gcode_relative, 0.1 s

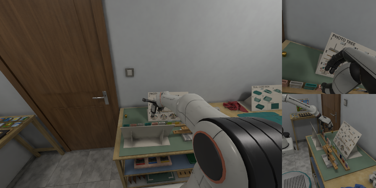R 608 -7 208, 5 15 -99, 95 -31 0, 42, tips 21 35 177, 34 98 178, 9 98 178, -14 57 94, -30 55 85. Base. Camera 30 148 775, 84 -8 -53, -9 -100 0

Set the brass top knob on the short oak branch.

G91 G1 X7.6 Y18.2 Z-1.4 A-0.8 B0.2 C-0.9 S42.5
